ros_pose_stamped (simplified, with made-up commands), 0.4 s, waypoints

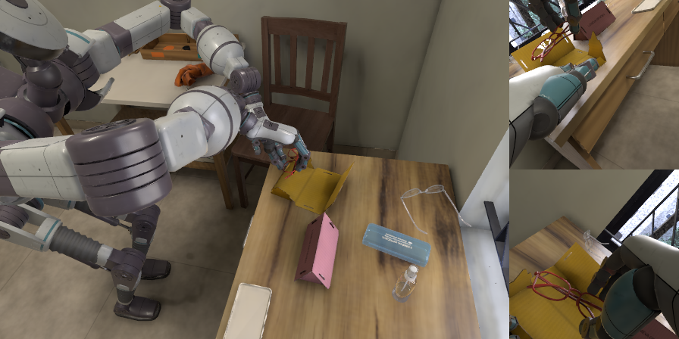R 749 15 864, 22 -11 -97, 96 -14 23, 36, tips 21 29 154, 30 85 154, 7 86 155. L 635 186 752, -10 -20 -97, -64 76 -9, 33, tips 73 -128 91, 37 -178 119, 6 -186 129. Base. Camera 766 -667 1548, -12 69 -71, 99 8 -10
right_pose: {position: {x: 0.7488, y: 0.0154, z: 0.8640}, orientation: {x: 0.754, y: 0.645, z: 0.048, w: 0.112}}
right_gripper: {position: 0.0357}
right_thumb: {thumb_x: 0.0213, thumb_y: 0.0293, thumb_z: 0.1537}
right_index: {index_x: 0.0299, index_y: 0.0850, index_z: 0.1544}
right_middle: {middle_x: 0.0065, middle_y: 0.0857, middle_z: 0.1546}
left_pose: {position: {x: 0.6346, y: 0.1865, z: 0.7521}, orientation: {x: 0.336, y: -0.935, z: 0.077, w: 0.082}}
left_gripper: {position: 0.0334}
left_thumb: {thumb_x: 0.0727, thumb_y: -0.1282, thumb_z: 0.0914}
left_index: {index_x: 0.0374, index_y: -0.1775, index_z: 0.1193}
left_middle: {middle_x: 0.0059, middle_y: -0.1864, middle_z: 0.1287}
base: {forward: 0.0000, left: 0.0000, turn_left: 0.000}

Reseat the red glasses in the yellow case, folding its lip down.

right_pose: {position: {x: 0.7490, y: 0.0154, z: 0.8642}, orientation: {x: 0.754, y: 0.645, z: 0.048, w: 0.112}}
right_gripper: {position: 0.0207}
right_thumb: {thumb_x: 0.0219, thumb_y: 0.0351, thumb_z: 0.1527}
right_index: {index_x: 0.0298, index_y: 0.0818, index_z: 0.1537}
right_middle: {middle_x: 0.0067, middle_y: 0.0835, middle_z: 0.1541}
left_pose: {position: {x: 0.6392, y: 0.1851, z: 0.7616}, orientation: {x: 0.339, y: -0.935, z: 0.059, w: 0.090}}
left_gripper: {position: 0.0346}
left_thumb: {thumb_x: 0.0723, thumb_y: -0.1285, thumb_z: 0.0913}
left_index: {index_x: 0.0373, index_y: -0.1767, index_z: 0.1194}
left_middle: {middle_x: 0.0063, middle_y: -0.1885, middle_z: 0.1263}
